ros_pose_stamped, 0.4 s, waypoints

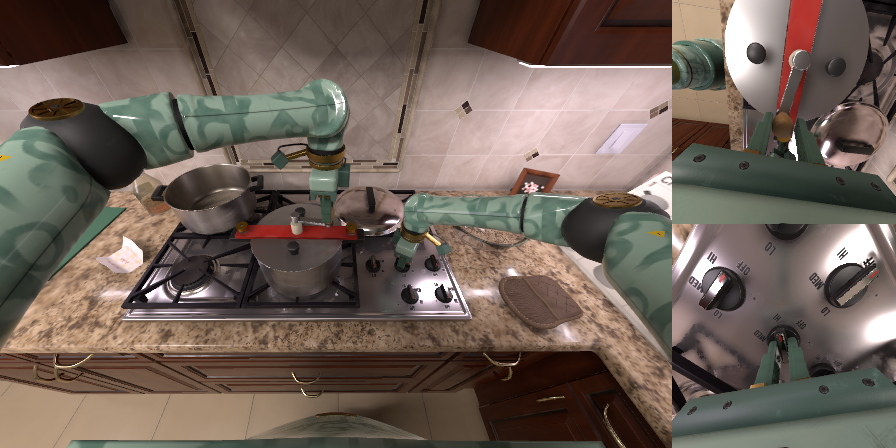R 513 -201 35, 0 0 -100, -86 51 0, 13. L 486 20 262, -1 0 -100, 100 -9 -1, 31. Base. Head 0 45. Camera 111 1 596, 71 0 -71, 0 -100 0
right_pose: {position: {x: 0.5126, y: -0.2014, z: 0.0352}, orientation: {x: 0.494, y: -0.869, z: -0.002, w: 0.000}}
right_gripper: {position: 0.0128}
left_pose: {position: {x: 0.4858, y: 0.0195, z: 0.2619}, orientation: {x: -0.739, y: -0.674, z: 0.002, w: 0.004}}
left_gripper: {position: 0.0311}
base: {forward: 0.0000, left: 0.0000, turn_left: 0.000}
head: {pan: 0.001, tilt: 0.785}

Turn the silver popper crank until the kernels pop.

right_pose: {position: {x: 0.5142, y: -0.2042, z: 0.0357}, orientation: {x: 0.493, y: -0.870, z: -0.001, w: 0.000}}
right_gripper: {position: 0.0000}
left_pose: {position: {x: 0.5499, y: 0.0418, z: 0.2625}, orientation: {x: -0.382, y: -0.924, z: 0.001, w: 0.000}}
base: {forward: -0.0001, left: 0.0001, turn_left: 0.000}
